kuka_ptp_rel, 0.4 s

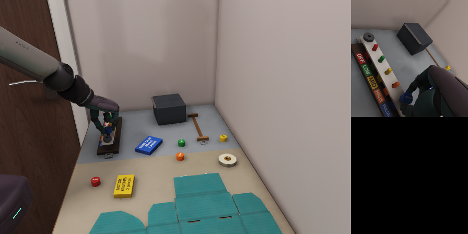R joints -73 13 -5 119 -42 17 59, 251 413 67, 0 1 -100, 68 73 1, 8, tips 16 31 124, 15 63 125, 7 45 63, -10 43 56, -22 42 51. Torso joints 600. Base. Camera 605 -289 483, -16 88 -45, 99 17 -3

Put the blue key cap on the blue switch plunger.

PTP_REL {A1 0.30, A2 -0.05, A3 0.38, A4 -0.25, A5 0.40, A6 0.32, A7 -0.46}
GRIP(0.0)
SET_middle({middle_x 0.0, middle_y -0.1, middle_z -1.3})
